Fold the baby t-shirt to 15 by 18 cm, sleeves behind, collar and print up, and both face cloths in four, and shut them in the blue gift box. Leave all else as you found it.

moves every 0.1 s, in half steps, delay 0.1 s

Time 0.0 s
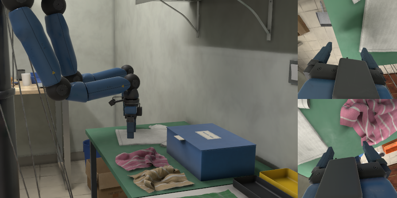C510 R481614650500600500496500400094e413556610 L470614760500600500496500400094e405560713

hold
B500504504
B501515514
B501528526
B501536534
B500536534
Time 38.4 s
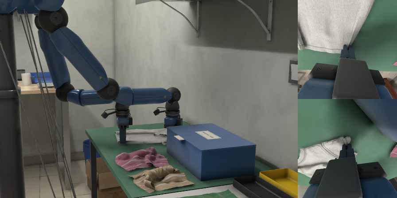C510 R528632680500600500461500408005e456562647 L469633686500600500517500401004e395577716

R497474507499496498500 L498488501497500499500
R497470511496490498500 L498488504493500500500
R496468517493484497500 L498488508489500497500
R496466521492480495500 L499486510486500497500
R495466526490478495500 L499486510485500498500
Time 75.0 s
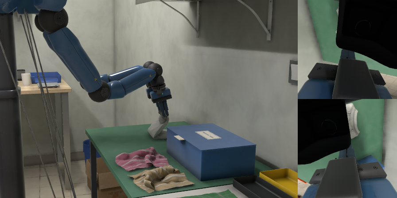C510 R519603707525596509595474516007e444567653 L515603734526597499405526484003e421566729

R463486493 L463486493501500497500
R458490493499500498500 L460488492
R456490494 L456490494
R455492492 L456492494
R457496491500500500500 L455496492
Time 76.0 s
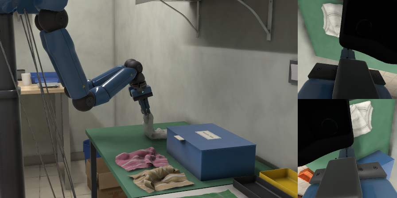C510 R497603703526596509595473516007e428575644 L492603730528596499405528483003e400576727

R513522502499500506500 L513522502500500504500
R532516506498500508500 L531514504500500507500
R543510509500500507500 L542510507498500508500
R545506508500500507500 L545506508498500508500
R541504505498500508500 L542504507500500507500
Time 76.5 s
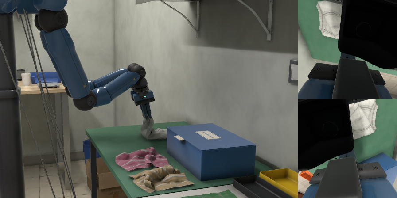C510 R503608705521597509596478516007e435572648 L498608731522597498404522483003e410572728

R539504506500500507500 L539504506499500506500
R537506507500500507500 L537504507499500506500
R538510505497500507500 L537510507500500507500
R538516505499500506500 L537518507498500508500
R536522506500500507500 L536522506498500508500
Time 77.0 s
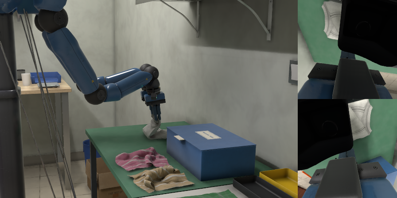C510 R514610706514599507598485516007e445566653 L509610733515599497402514483003e423565729

R532526506500500507500 L534526505500500507500
R529526505500500507495 L528528504499500506500
R525526503500500507500 L524526504499500506500
R521526504499500506500 L519526505499500506500
R515526502498500504500 L517526504500500504500
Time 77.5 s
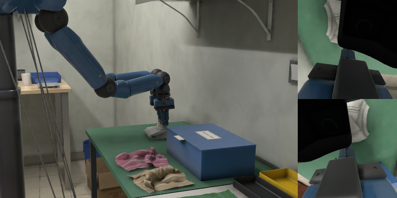C510 R522618708506600506598493517006e454559657 L517618734508600496402507483003e434556730

R513524502499500503500 L513524502499500503500
R510520501499500503500 L512520500499500503500
R506516501499500503500 L507516500
R506514501 L503512501501500502500
R503510501 L503508501
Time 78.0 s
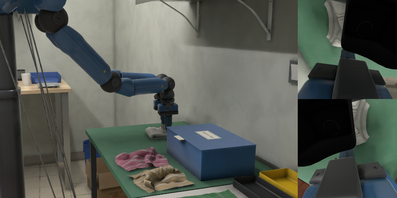C510 R525624708503600505599496517005e459554660 L520624735505600496402504483003e439551731

R500504500 L503504501
R500502500 L500502500
L500500500498500501500
hold
L500498500
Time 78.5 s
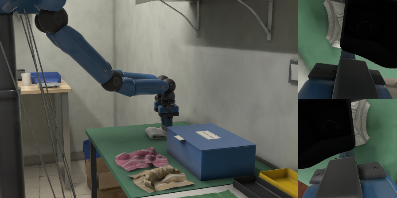C510 R525625708503600505599496517005e459554660 L521625735504600495402504483003e441549731

hold
R500498500501500502510 L497500499500500500510
R500498500500500500505 L500500500500500500506
R503500501500500500512 L503500501502500499514
R506500501500500500500 L507498500
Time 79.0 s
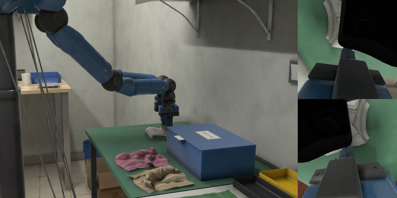C510 R526625708503600506599496517005e459554660 L521625735505600495402504483003e441549731

R508498502501500497520 L507500500501500497522
R507500500 L508498502
R507500500501500497523 L508500502501500497507
R508498502 L510498501
R508500502501500497500 L507500500501500497500
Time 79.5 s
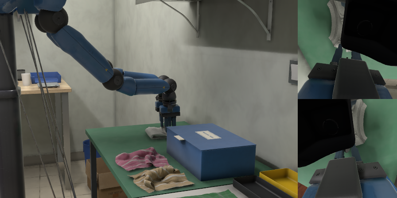C510 R528625709505600506598494516032e460553660 L523625735507600496402506483032e442547731

R510500501500500496500 L510498501500500496500
R511500503501500494500 L511500503500500496500
R518500503502500492500 L519500505502500492500
R525502503502500487500 L526502505502500487500
R532500506502500485500 L531502504502500485500
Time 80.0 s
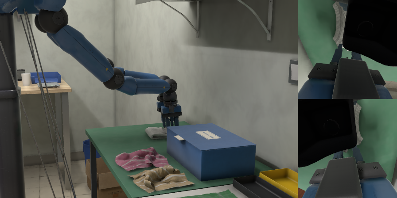C510 R532626709511599507598488516032e461552661 L527626736512599497402512483032e443546731

R532500506502500485500 L532500506504500483500
R532494506504500483500 L531494504504500483500
R532486506503500482500 L531486504502500485500
R523478502501500486500 L524478504502500487500
R510474501502500492500 L512472504501500490500
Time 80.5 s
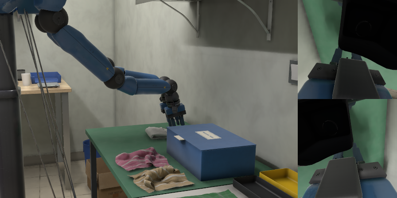C510 R541624711526596509595473516032e461552661 L536624738527596499405526483032e443546731

R501468497501500494500 L498470504501500494500
R494464494 L492464502
R489460493 L488460503501500497500
R484456489502500499500 L483456503
R485462491 L482464504
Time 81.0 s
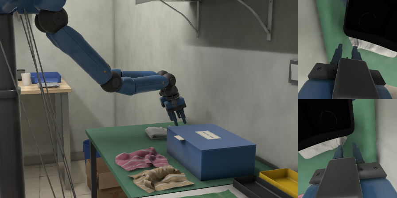C510 R540614710529595510594470516032e456557658 L535614739531595500406531484032e436554731

R489474493499500498500 L485474502
R493486497 L491486501
hold
hold
hold
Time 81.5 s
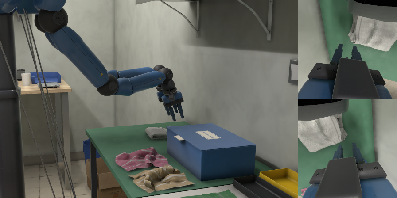C510 R537609708530595510594469516032e455559657 L532609739531595500406531484032e434555731

hold
hold
hold
L499498498
hold
hold
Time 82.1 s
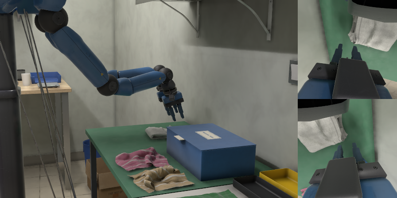C510 R538609709530595510594469516032e455559657 L532609739531595500406531484032e434555731

R497498495 L499500498
R494494490502498499500 L496500498
R487488482502498496500 L492500495501500497500
R480482472503498493500 L489500493
R476480461505496492500 L482502490
R472476454505494490500 L481504488502500499503
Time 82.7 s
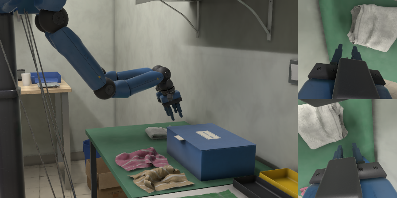C510 R534606704533594513592465517032e448565651 L530609738532595500407532484032e431558730

R468474444506494487500 L477504486
R467474438507494489500 L474504485501498497505
R467476436507494489500 L474504485501498497500
R469478435506494487500 L474506485502498499506
R472482432506494487500 L476506484502498499500
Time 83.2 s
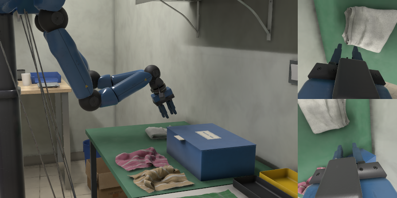C510 R526599687543588521586454519032e433575637 L524611734534594502407533483038e424564728

R477486432506494487500 L476506484501500497500
R480492433508494486500 L474504485502500496500
R483496431507496484500 L474504485503498498503
R484498428503500482500 L474504485
R486498424502502480500 L474506485501500497500
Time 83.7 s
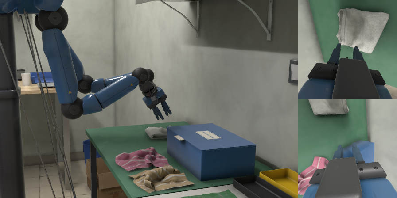C510 R520596668553580528578441520032e416579626 L517612730536593504408536483041e416569726

R486502424502500480500 L474506485501500497500
R488504423502500480500 L474504485
R489504422502502477500 L474504485502498499500
R489506422502502477500 L474506485501498497504
R490506424502502480500 L476504484501500497500
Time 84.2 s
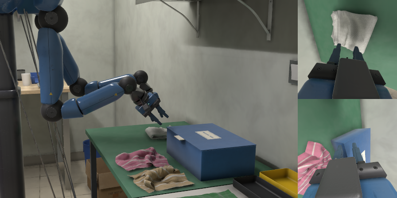C510 R516597646568567530565426518032e398580623 L510614725538593505409538482041e408573724

R493508424502502480500 L476506484502500499505
R496510425502502480500 L474506485502498499500
R499510426502502480500 L474504485502498496500
R505510436503502482500 L474506485
R506506464 L477506486
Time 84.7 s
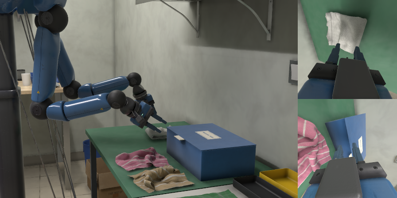C510 R515600626580552530550415515032e391578628 L503615721540591507410541482046e400576723

R503502489 L488502491
hold
hold
hold
R504502495 L497500499
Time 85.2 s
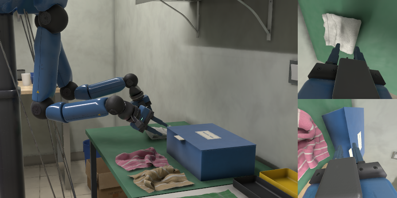C510 R516600623581550530548413515032e392579628 L501616720540591507410541482046e399576723

R510508489499500498500 L496500498502500499500
R518512484 L495502496
R528514480499500498500 L493502497
R531514478 L493502497499498498500
R531512478498502497500 L492502495501498497503
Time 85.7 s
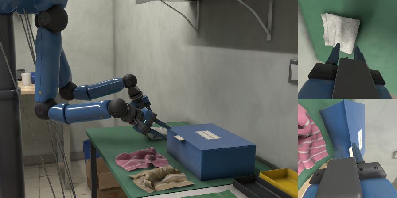C510 R520603619582549530547413515032e398579626 L499616719540591508411541482046e397577723

R531508478 L492502495
R532504480501500497500 L492502495
R535502481501500497500 L492502495
R534502483501500497500 L493502497
R528500488501500497500 L496500498
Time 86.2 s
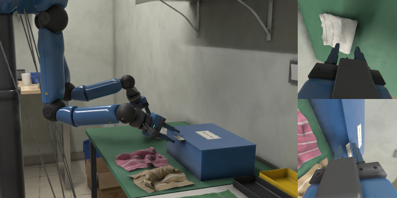C510 R530605613583547529544412516032e407580623 L497617718541591509411542482049e395577723

R518500491501502497500 L496500498
R509500495
hold
hold
hold
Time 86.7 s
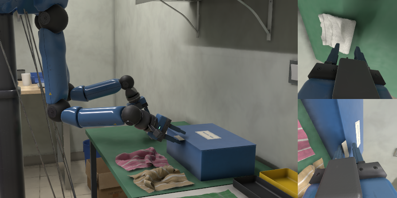C510 R533605612584545529543411515032e409580622 L497617717541591509411542482049e394577722

R498494501
R497488499
R499486498499500503500
R500484500
R501482502498500501500
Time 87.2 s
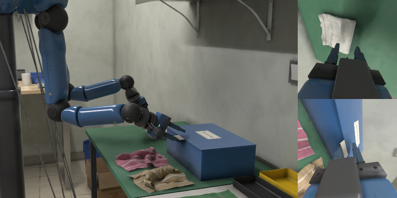C510 R533602612584547529544411515032e409580622 L497617717541591509411542482049e394577723

R501480502499500503500
R503478501499500503500
R504476502498498504500
R507474503
R508474502499500503500
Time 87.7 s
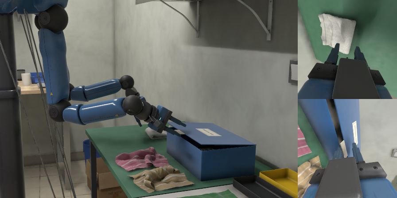C510 R534596612582549528546413517032e411580622 L497617717541591509411542482049e394577722

R509474504499500503500
R507480503498500504500
R504490502499500503500
hold
hold
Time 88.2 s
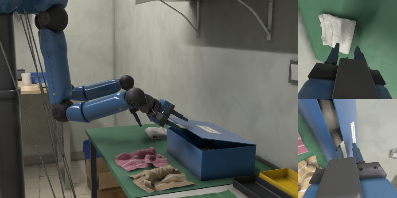C510 R535592612581552528549414517032e414580621 L497617717541591509411542482049e394577722

hold
R500496500
R503492501
R507484503499500503500
R509478504498500504500
R514472503498500504500
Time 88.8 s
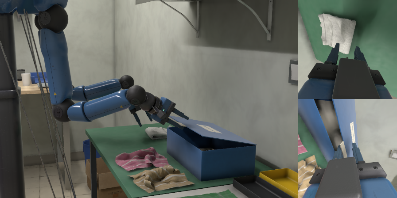C510 R537589613580553527550415518032e416579620 L497617717541591509411542482049e394577723

R518466506499500506500
R522458510497500507500
R528456511498500508500
R533452512498500508500
R536450513496500509500
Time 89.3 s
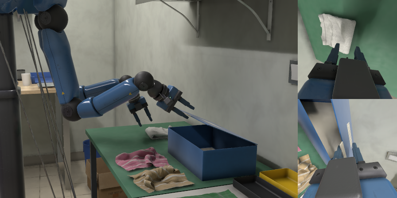C510 R543578615577559526555419519032e428577618 L497617717541591509411542482049e394577722

R536452513496500509500
R536452513496498509500
R537452515496498509500
R539456514497500511500
R542460514497500511500
